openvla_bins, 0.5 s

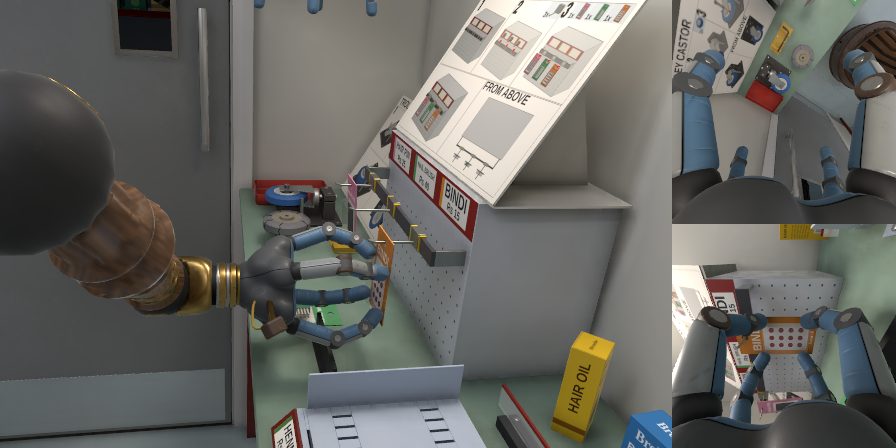R 44 84 798, 97 1 22, -21 38 90, 72, tips 0 -46 178, 45 -1 178, 0 46 178, -46 0 178. L -40 -433 1109, -7 93 37, -1 37 -93, 195, tips 0 110 179, 110 0 179, 0 -110 179, -110 0 179. Base. Camera 492, 6 -93 -37

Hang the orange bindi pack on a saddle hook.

132 130 130 128 129 126 92 128 124 129 133 126 130 125 133 130 122 132 130 128 128 128 128 128 128 255 128 128 128 128 128 128 128 128 128 128 128 128 128 128 128
